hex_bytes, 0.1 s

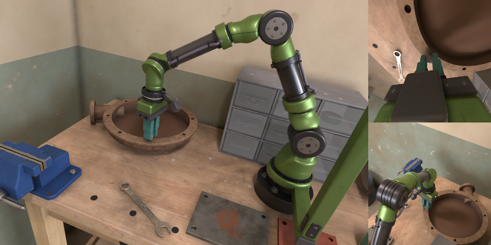R -51 427 652, 0 100 0, 45 0 89, 18. Camera 542, 7 50 87, 99 -13 0

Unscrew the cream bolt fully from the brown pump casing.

8008008008007FA52AFFF
